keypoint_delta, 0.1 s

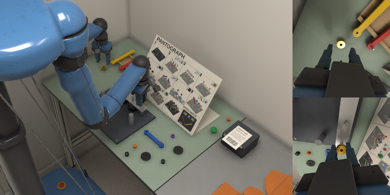R -17 1256 1205, 0 100 0, 47 0 88, 27. L -222 1306 1549, 0 100 0, 95 0 -31, 46. Base. Camera 2146, 0 72 70, 100 0 0

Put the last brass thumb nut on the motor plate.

R500506499513501524488501477 L500504499 B500500500
